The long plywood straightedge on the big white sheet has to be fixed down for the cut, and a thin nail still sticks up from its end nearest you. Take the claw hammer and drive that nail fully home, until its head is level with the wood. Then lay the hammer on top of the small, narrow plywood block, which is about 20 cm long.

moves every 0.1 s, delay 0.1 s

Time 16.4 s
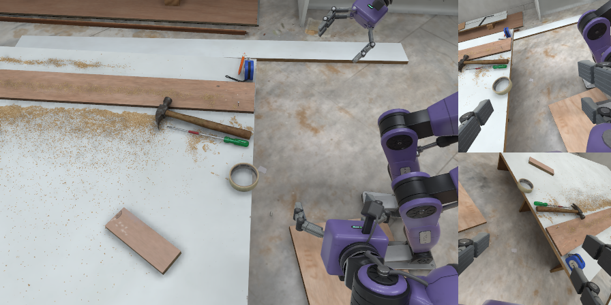C554 R584664476434559452429473565128e695596473 L555659336502556583600503496128e634604270

hold
R499500499
R497501497500499500500
R494503493500497501500
R490505489500495501500
R485507484501493501500
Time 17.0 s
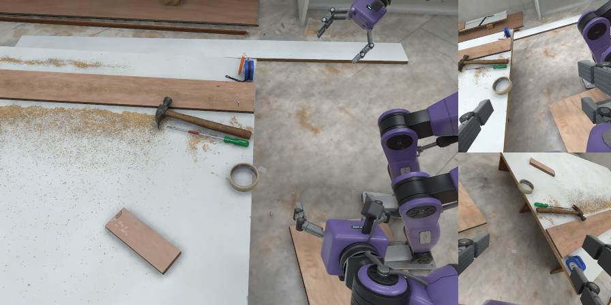C554 R582665474435558450427472563128e693598474 L555659336502556583600503496128e634604270

R481508480501492501500e481515504
R478509476501490501500e477518503
R474509473502488502500e472518506
R472509469502486503500e468518507
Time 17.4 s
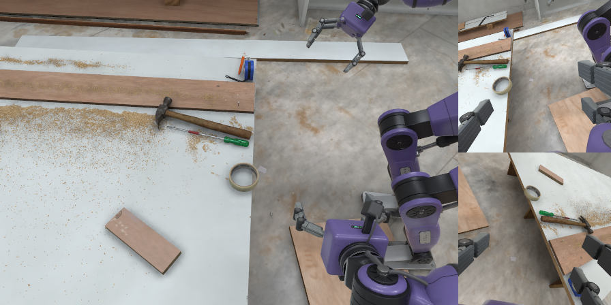C554 R573669464442558442420470551128e682606476 L555659336502556583600503496128e634604270

R470508467503484503500e463518507
R468508465505483503500e459518507
R465507463506482504500e455518507
R465505463507481504500e451516507
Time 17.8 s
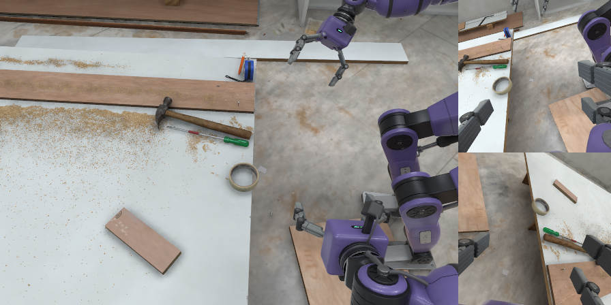C554 R559673449455558433411463528128e664614479 L555659336502556583600503496128e634604270

R464504465508480504500e447513507
R463503467510479505500e444510506
R463501469511479506500
R463498473513479506500
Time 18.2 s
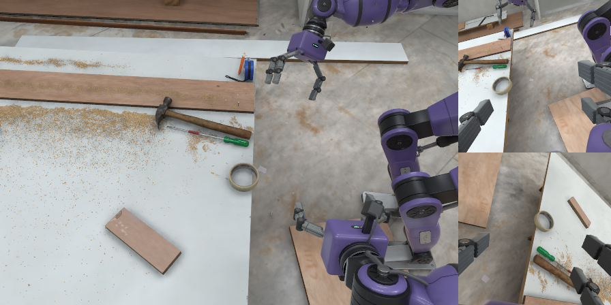C554 R541675431474566429412454489128e640619481 L555659336502556583600503496128e634604270

R462496478515479507500
R460494483516480507500
R459492488517481507500
R458488493518482508500
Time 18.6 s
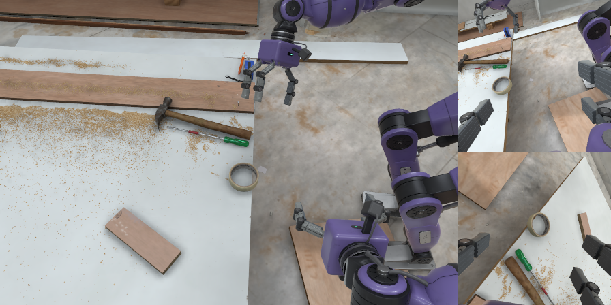C554 R526673424486578439424452456128e613616481 L555659336502556583600503496128e634604270

R457485498519483508500
R457482503520484508500e446478499
R456478508520486508500e449474500
R456474512520488508500e454473498
